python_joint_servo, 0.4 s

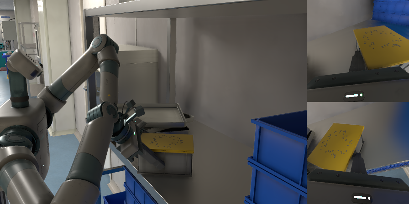R joints 74 68 -39 138 -101 91 72, 535 -312 44, 68 19 -71, -3 -96 -28, 0. L joints 136 -3 -122 122 41 -57 -46, 589 -167 35, 80 -41 -45, -41 -91 8, 0. Torso joints 817. Camera 359 -1184 479, 17 95 -25, 98 -17 0
right.servo_j([1.299, 1.188, -0.674, 2.416, -1.771, 1.584, 1.263])
right.gripper.move(0.000)
left.servo_j([2.380, -0.049, -2.122, 2.129, 0.710, -0.994, -0.797])
left.gripper.move(0.000)
torso.move(0.817)

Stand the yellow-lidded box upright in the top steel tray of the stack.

right.servo_j([1.336, 1.168, -0.650, 2.350, -1.692, 1.576, 1.169])
left.servo_j([2.440, -0.068, -2.085, 2.113, 0.813, -0.992, -0.809])
